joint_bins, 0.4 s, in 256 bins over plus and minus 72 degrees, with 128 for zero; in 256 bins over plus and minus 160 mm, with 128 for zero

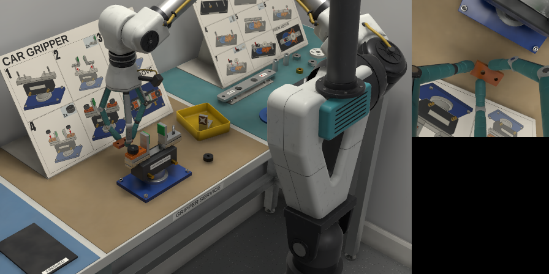R joints 124 9 -115 107 114 -65 -2, 510 87 67, 0 0 -100, 3 100 0, 23, tips 0 -16 199, 16 10 199, -15 9 199. Torso joints 286. Camera -554 968 976, 56 -62 -55, -73 -69 2

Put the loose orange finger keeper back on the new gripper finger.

138 133 136 129 139 118 125 11 128 128 128 128 128 128 128 128 128 128
